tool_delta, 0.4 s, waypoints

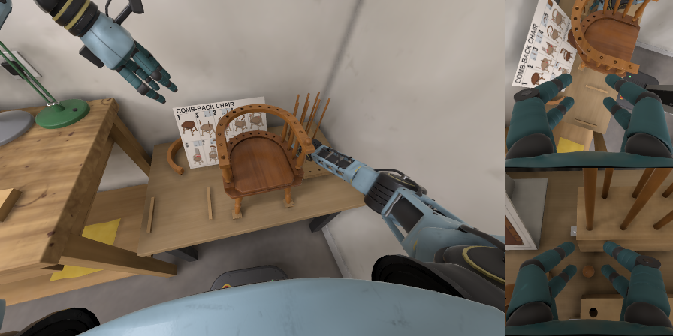R 200 654 581, -15 73 66, 98 0 21, 36, tips 19 -26 131, 19 26 131, -19 26 131, -19 -26 131. L -204 202 374, 42 88 23, 49 0 -87, 42, tips 18 29 131, 19 -29 131, -19 -29 131, -19 29 131. Base. Head -8 54. Camera 716, 0 81 58, 100 0 0

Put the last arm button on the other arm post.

R477500526501500499501t500500500i500500500m500500500r500500500 L500500500500500500501t500501500i500500500m500499500r500500500 B500500500
